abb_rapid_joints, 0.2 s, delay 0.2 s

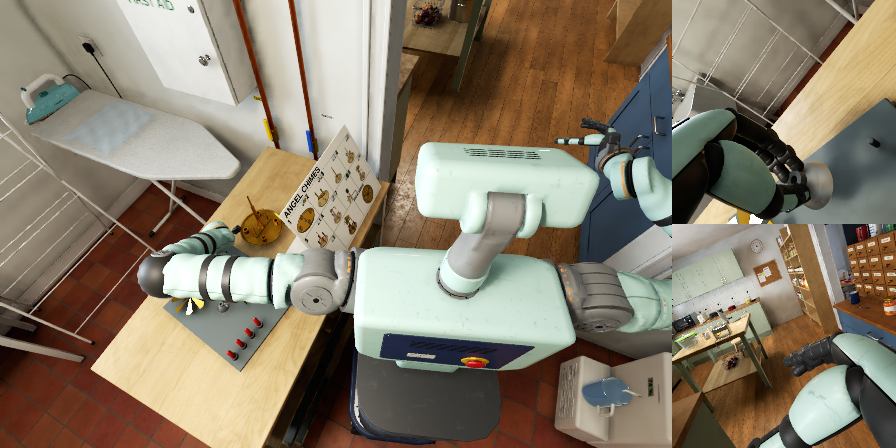R joints -3 85 20 138 -157 65 -64, 436 -322 1302, 71 60 -37, 65 -76 3, 81, tips 13 -10 103, 18 89 104, 3 90 105. L joints -27 93 -18 98 56 -63 123, 214 671 925, -12 4 -99, -26 -97 -1, 9, tips 13 -27 104, 20 -48 105, 5 -49 105. Torso joints 375. Base. Camera -234 143 1871, 54 11 -83, 11 -99 -6
T_ROB_R: MoveAbsJ [-2.9,84.5,20.3,138.3,-156.7,64.7,-64.0], vmax, fine, tool0;
T_ROB_R: g_MoveTo 80.6;
T_ROB_R: Set_thumb [12.6,-10.3,103.3];
T_ROB_R: Set_index [17.8,89.0,104.3];
T_ROB_R: Set_middle [3.4,89.6,105.3];
T_ROB_L: MoveAbsJ [-27.0,93.4,-17.5,97.7,56.3,-62.6,123.1], vmax, fine, tool0;
T_ROB_L: g_MoveTo 9.2;
T_ROB_L: Set_thumb [12.8,-26.6,104.3];
T_ROB_L: Set_index [19.9,-48.0,105.2];
T_ROB_L: Set_middle [5.3,-48.9,105.3];
Set_torso [374.6];
Set_base [0.0,0.0,0.0];

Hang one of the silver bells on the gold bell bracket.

T_ROB_R: MoveAbsJ [-2.9,84.6,20.3,138.4,-156.8,64.8,-64.0], vmax, fine, tool0;
T_ROB_L: MoveAbsJ [-38.2,110.1,-9.5,107.7,49.8,-59.3,142.2], vmax, fine, tool0;
T_ROB_L: g_MoveTo 0.0;
T_ROB_L: Set_thumb [13.0,-31.8,103.0];
T_ROB_L: Set_index [19.3,-45.2,104.4];
T_ROB_L: Set_middle [5.2,-46.0,104.2];
Set_base [0.1,0.0,0.0];
